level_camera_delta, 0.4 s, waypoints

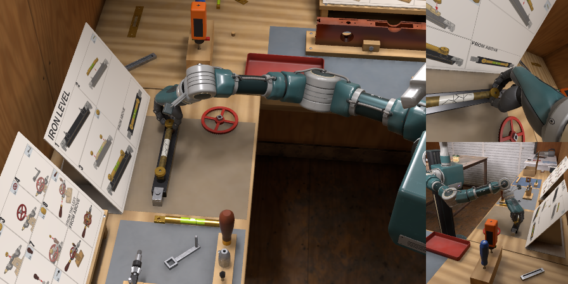R -135 1367 1329, 0 100 0, -76 0 65, 20, tips 16 29 124, 24 65 125, 6 64 124, -10 40 64, -21 39 58. Base. Camera 1426, -1 74 68, 100 1 0

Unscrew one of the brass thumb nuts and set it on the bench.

R500499502499402500485t500517495i499492498m500494499r500500496l501501497 B499500500
